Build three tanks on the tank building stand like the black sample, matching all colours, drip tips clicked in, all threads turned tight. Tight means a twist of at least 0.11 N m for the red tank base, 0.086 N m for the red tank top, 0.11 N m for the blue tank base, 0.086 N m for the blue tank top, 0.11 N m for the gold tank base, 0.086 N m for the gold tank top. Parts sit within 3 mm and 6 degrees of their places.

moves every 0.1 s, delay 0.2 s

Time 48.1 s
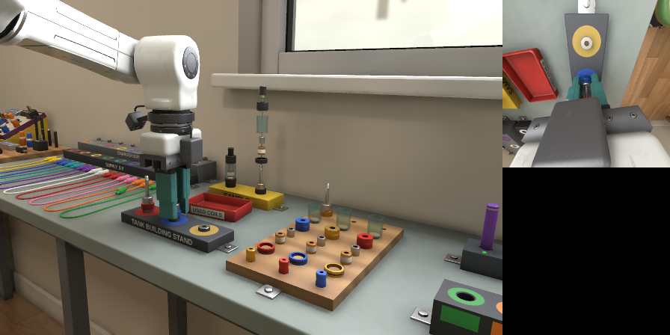C512 R470554402500600500439501420020e435473331

R499500500500553501500
R500499500500534500500
R500499500500513500500
hold
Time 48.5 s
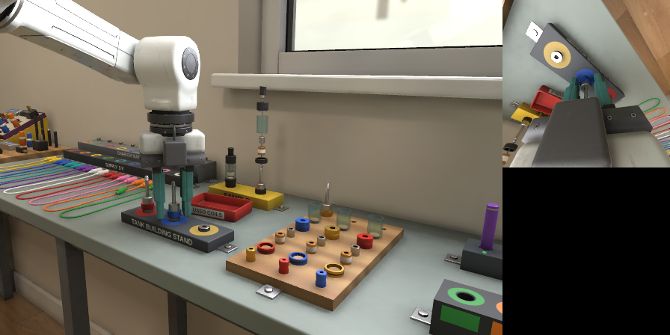C512 R470555402500600500403500478029e434469333

R500500500500500500500
hold
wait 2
R501499500500477500500
R501499500500453500500
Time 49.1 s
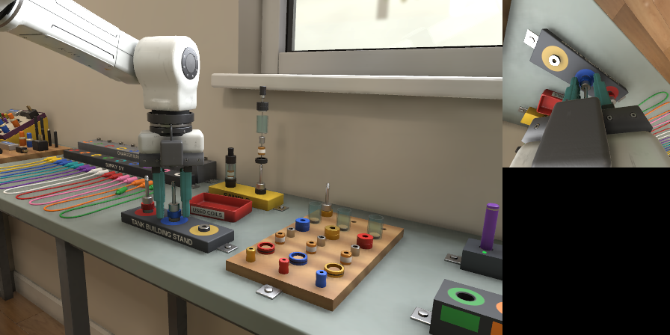C512 R470555402500600500402500480028e434469333

R500500500500443500500e502508496
R499500500500443500500
R500500500500442500500
R500500500500442501500
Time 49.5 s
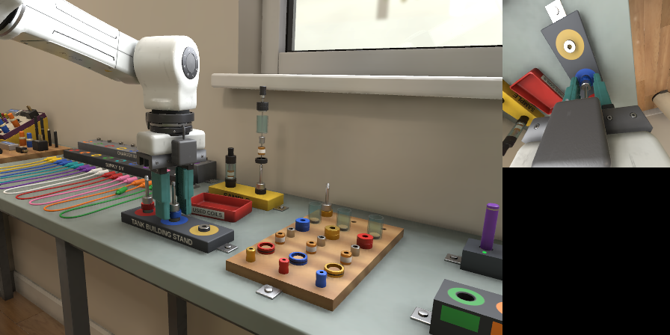C512 R470555402500600500441500419028e435472331

R501500500500442501500
R500499500500442501500e504509495
R500499500500442500500
R500500500500443500500
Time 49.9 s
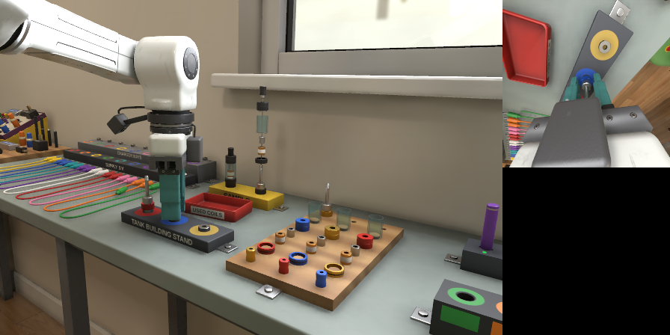C512 R470555402500600500521500402028e437477329

R501500499500443501500
R500500499500442501500e506511494
R500500500500442500500
R500500500500442500500
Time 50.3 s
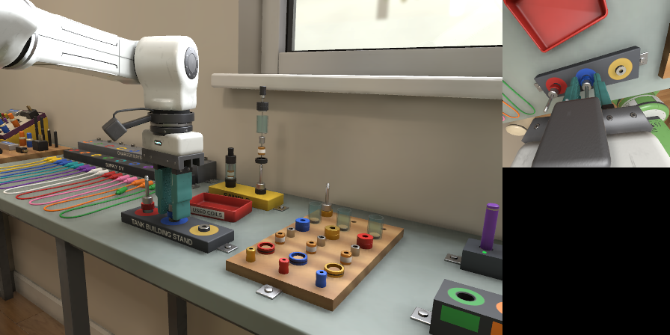C512 R470554402500600500587500450028e440483326

R501500499500442501500
R500500500500442501500e509511495
R500499501500443500500
R500499500500443500500
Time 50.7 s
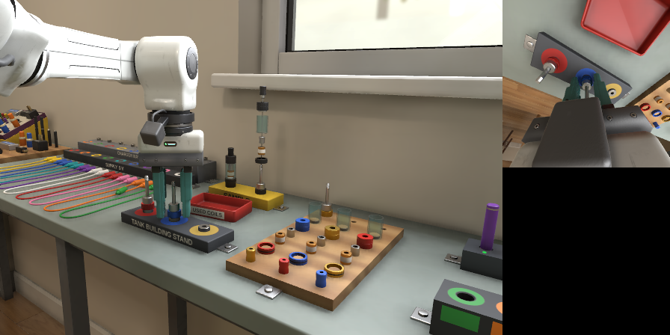C512 R470555402500600500595500531028e444488324

R501500499500442501500e512512494
R500500500500442501500
R500500500501442501500
R501500500501443500500e512511495
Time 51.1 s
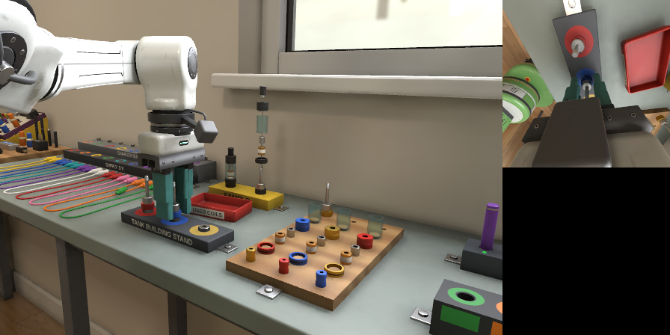C512 R470554402500600500541500591028e449493322

R500500500500443500500
R499499500500442500500
R501500499500442500500e513509496
R500500500500442501485
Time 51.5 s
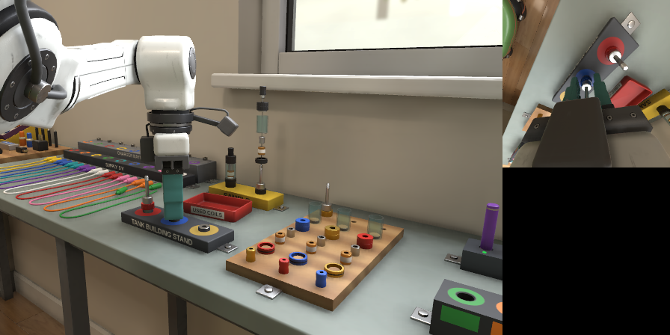C512 R470554402500600500459500591028e455498320

R500500501500443501500
R501500499500446500500
R500499499500465500500e506504498
hold
